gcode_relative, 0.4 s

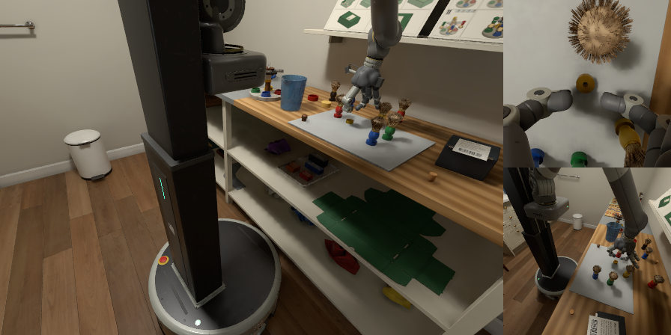R 616 -134 913, 1 13 -99, 99 -12 -1, 32, tips 0 -29 158, 30 123 158, 0 26 160, -30 123 159. Base. Camera -310 -583 1226, 54 64 -55, 77 -63 3

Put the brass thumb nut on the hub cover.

G91 G1 X-0.3 Y0.0 Z-7.4 A0.0 B0.0 C-0.2 S32.0
